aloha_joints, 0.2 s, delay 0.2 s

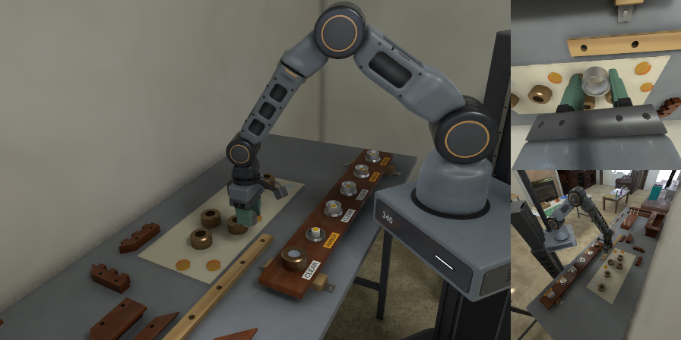R joints 35 44 102 0 33 10, 439 -265 901, 1 0 -100, 71 70 0, 41. Torso joints 587. Base. Camera 705 584 1474, -29 -85 -45, -93 36 -6
[0.611, 0.773, 1.782, 0.005, 0.578, 0.174, 0.43, 0.587, 0.000, 0.000, 0.000]

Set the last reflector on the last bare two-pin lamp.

[0.651, 0.567, 2.213, 0.004, 0.362, 0.217, 0.41, 0.587, 0.000, 0.000, 0.000]
